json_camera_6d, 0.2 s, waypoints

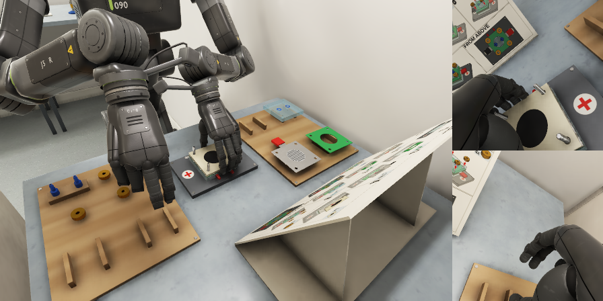R -109 56 412, -3 77 64, 37 60 -71, 41, tips 16 19 124, 24 75 126, 6 75 125, -10 41 66, -21 39 60. L -30 16 633, -4 80 60, -54 -52 65, 88, tips 15 5 124, 21 -98 125, 5 -98 125, -12 -98 121, -28 -94 108. Base. Camera 446, 3 -77 -64
{"right": {"position": [-0.109, 0.056, 0.412], "rotation": [0.930, -0.217, 0.297, 0.367, 0.602, -0.709], "gripper": 0.041, "thumb": [0.016, 0.019, 0.124], "index": [0.024, 0.075, 0.126], "middle": [0.006, 0.075, 0.125], "ring": [-0.010, 0.041, 0.066], "little": [-0.021, 0.039, 0.060]}, "left": {"position": [-0.030, 0.016, 0.633], "rotation": [-0.838, 0.304, -0.454, -0.545, -0.525, 0.654], "gripper": 0.088, "thumb": [0.015, 0.005, 0.124], "index": [0.021, -0.098, 0.125], "middle": [0.005, -0.098, 0.125], "ring": [-0.012, -0.098, 0.121], "little": [-0.028, -0.094, 0.108]}, "base": [0.000, 0.000, 0.000]}

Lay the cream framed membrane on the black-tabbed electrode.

{"right": {"position": [-0.109, 0.056, 0.411], "rotation": [0.930, -0.217, 0.297, 0.367, 0.602, -0.709], "gripper": 0.042, "thumb": [0.015, 0.019, 0.124], "index": [0.024, 0.075, 0.125], "middle": [0.006, 0.075, 0.125], "ring": [-0.010, 0.041, 0.066], "little": [-0.021, 0.039, 0.059]}, "left": {"position": [-0.030, 0.017, 0.635], "rotation": [-0.836, 0.309, -0.453, -0.547, -0.526, 0.651], "gripper": 0.093, "thumb": [0.015, 0.008, 0.124], "index": [0.021, -0.101, 0.125], "middle": [0.004, -0.101, 0.125], "ring": [-0.012, -0.101, 0.121], "little": [-0.028, -0.096, 0.107]}, "base": [0.000, 0.000, 0.000]}
